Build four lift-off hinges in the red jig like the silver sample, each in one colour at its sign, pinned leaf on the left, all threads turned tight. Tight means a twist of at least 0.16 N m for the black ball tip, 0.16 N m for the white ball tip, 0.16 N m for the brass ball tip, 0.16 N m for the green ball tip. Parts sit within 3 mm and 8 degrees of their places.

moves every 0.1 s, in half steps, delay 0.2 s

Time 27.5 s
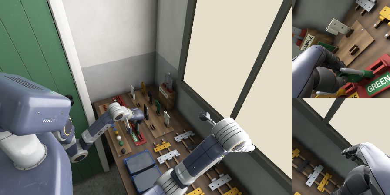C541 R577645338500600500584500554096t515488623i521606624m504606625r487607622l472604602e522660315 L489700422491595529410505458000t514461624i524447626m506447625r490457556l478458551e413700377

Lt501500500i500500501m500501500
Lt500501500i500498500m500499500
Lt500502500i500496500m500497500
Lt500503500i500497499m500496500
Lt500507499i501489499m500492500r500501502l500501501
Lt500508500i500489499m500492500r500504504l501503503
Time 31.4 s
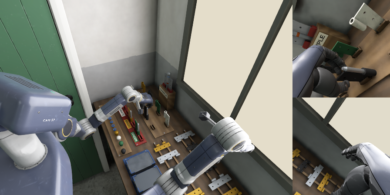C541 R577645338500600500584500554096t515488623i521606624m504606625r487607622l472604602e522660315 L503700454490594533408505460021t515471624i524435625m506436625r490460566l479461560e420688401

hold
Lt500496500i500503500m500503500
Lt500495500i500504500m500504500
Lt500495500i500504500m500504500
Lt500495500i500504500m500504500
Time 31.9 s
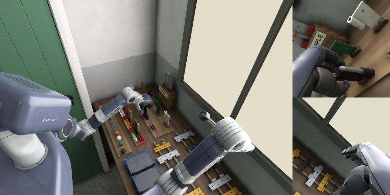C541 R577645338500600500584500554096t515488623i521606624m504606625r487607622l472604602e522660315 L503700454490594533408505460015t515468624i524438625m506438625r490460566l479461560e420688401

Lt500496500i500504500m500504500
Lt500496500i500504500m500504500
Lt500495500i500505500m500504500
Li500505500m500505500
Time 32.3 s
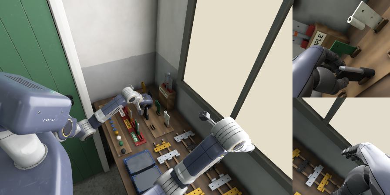C541 R577645338500600500584500554096t515488623i521606624m504606625r487607622l472604602e522660315 L503700454490594533408505460005t515463624i524442625m506443625r490460566l479461560e420688401

Lt500499500i500505500m500505500
Lt501493497i499503498m500502498r500500499l500500499
Lt502484494i498505497m500504497r500500497l501500497
Lt503478490i497507496m499507495
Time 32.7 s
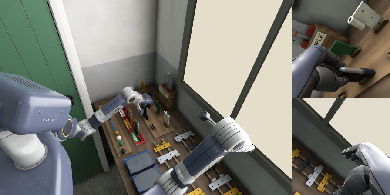C541 R577645338500600500584500554096t515488623i521606624m504606625r487607622l472604602e522660315 L503700454490594533408505460001t515462625i525446626m506446626r490460566l479461560e420688401

Lt502480492r500500497l501499497
Lt502482493i498509497m499509496r500500497l501500497
Lr500500497l501500498
Lr500500497l500500498
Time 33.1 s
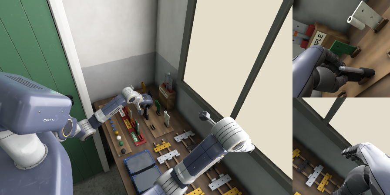C541 R577645338500600500584500554096t515488623i521606624m504606625r487607622l472604602e522660315 L503700454490594533408505460000t515459624i523445625m506445625r490460562l479461556e420688401

hold
Li498509496r500499497l500500498
hold
Ll500499498
L501496496
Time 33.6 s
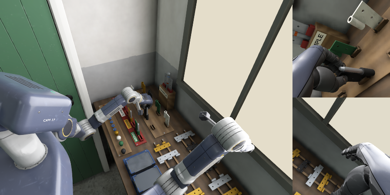C541 R577645338500600500584500554096t515488623i521606624m504606625r487607622l472604602e522660315 L503700454490594533408505460000t515459624i523445625m506445625r491460558l479461552e420688401

Lr499499499
hold
Lr500499499l500499499
L497496498
L497490498
L500476497r499498499l500499500
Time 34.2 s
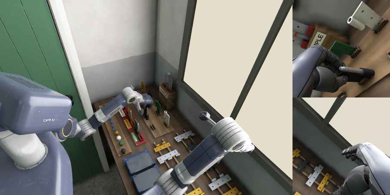C541 R577645338500600500584500554096t515488623i521606624m504606625r487607622l472604602e522660315 L503700454490594533408505460000t515459624i523445625m506445625r490458556l478459551e420688401

L500462497
L500448497
L491444498e507474530
L482448501
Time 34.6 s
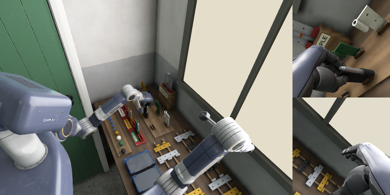C541 R577645338500600500584500554096t515488623i521606624m504606625r487607622l472604602e522660315 L503693454490594533409505460000t515459624i523445625m506446625r490457556l478458551e421685404

L462462511
L436478524
L425492543
L429502561
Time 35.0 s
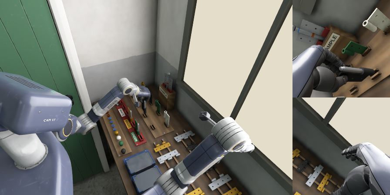C541 R577645338500600500584500554096t515488623i521606624m504606625r487607622l472604602e522660315 L492685458490594533408505460000t515459624i523445625m506446625r490457556l478458551e418683406

L438506576
L443506582
L446504585e477478523
L446506585e479474524
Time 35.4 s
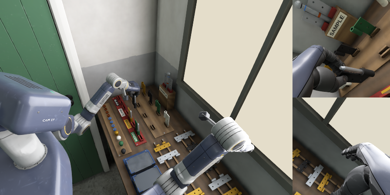C541 R577645339500600500584500554096t515488623i521606624m504606625r487607622l472604602e522660315 L480687473490594533408505460000t515459624i523445625m506446625r490457556l478458551e412683407

L441506581e483474522
L438506576e484476521
L432506564t501482493
L429506547
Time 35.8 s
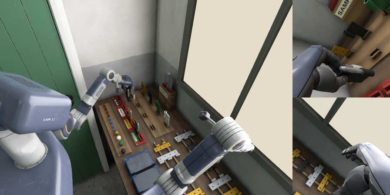C541 R577645339500600500584500554096t515488623i521606624m504606625r487607622l472604602e522660315 L466690493490594533408504460000t515459624i523445625m506446625r490457556l478458551e407677412

L437504530500498500500
L454502515
L474500505
L488498499
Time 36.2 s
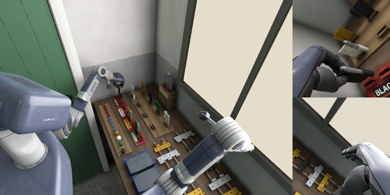C541 R577645339500600500584500554096t515488623i521606624m504606625r487607622l472604602e522660315 L454691499490594532409504459000t514459624i523445625m506446625r490457556l478458551e403676412

hold
hold
hold
hold
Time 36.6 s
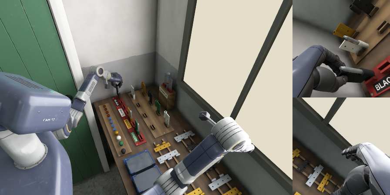C541 R577645339500600500584500554096t515488623i521606624m504606625r487607622l472604602e522660315 L453691499490594533409504459000t514459624i523445625m506446625r490457556l478458551e402676412

L502500494500504500500
L503504490500506500500
L502512491
L501518496
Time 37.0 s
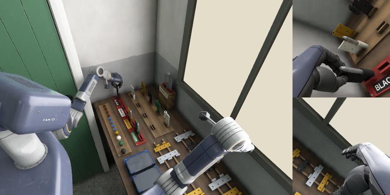C541 R577645339500600500584500554096t515488623i521606624m504606625r487607622l472604602e522660315 L453692499491594533408504461000t514459624i523445625m506446625r490457556l478458551e402676412

L498524499498500499500
L497526500497500498500
L496520502497500498500
L496514502497500498500
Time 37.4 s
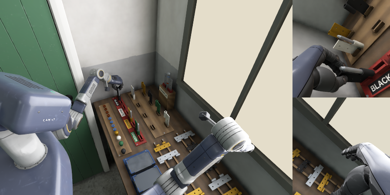C541 R577645339500600500584500554096t515488623i521606624m504606625r487607622l472604602e522660315 L453698499491595532408504462000t514459624i523445625m506446625r490457556l478458551e403678410

L498506499
hold
hold
hold
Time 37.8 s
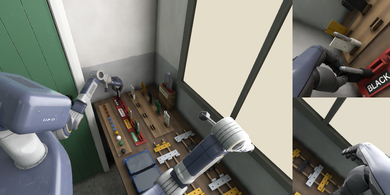C541 R577645339500600500584500554096t515488623i521606624m504606625r487607622l472604602e522660315 L453700500492595530408505462000t514459624i523445625m506446625r490457556l478458551e403678410

L500498497t500487495i499506498m500507497
Lt500495499i500502500m500502499
Lt500501500i500499500m500499500
Lt500502500i500498500m500498500
Lt500503500i500497500m500497500
Lt500504500i500496500m500496500
Lt500509500i500493500m500493500r500502504l501502503
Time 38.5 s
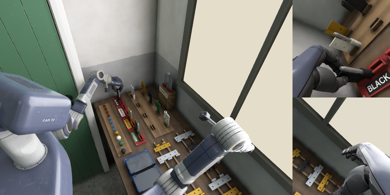C541 R577645338500600500584500554096t515488623i521606624m504606625r487607622l472604602e522660315 L453700500492595530408505462003t514462624i523443625m506444625r490457556l478458551e403678410

Lm500494500l500501503
Lr500502507l500501504
Lt501502500r500500504
Lm500499500r500500504
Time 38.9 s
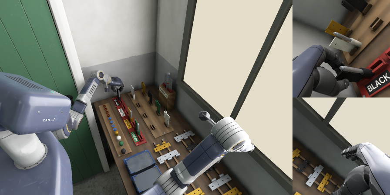C541 R577645339500600500584500554096t515488623i521606624m504606625r487607622l472604602e522660315 L453700500492595530408505462019t514470624i523436625m506437625r490459559l478459554e403678410

Ll501502503
Lr500500502
Lr500500502l501501503
hold
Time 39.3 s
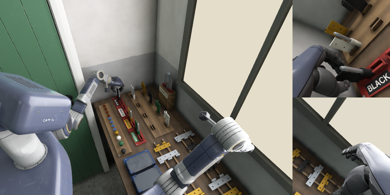C541 R577645339500600500584500554096t515488623i521606624m504606625r487607622l472604602e522660315 L453700500492595530408505462020t515471624i523436625m506435625r490459564l478461557e403678410

L498496499r500501501
L498484499
L500468497
L510450497
L523442503
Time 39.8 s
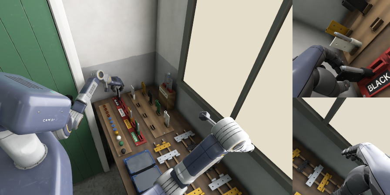C541 R577645339500600500584500554096t515488623i521606624m504606625r487607622l472604602e522660315 L453698500492595530408505461021t515471624i523436625m506435625r490460566l479461559e403677411

L551458509
L578480514503498502500e538468529
L591496516505498504500e545470527
L588500516506498502500
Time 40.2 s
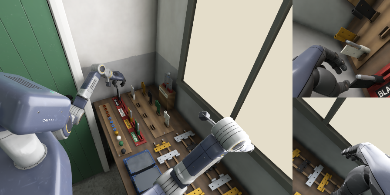C541 R577644338500600500584500554096t515488623i521606624m504606625r487607622l472604602e522660315 L461689502492595530408505461021t515471624i523436625m506435625r490460566l479461559e408671417

L567500511
L541498506503498500500
L517498500
hold
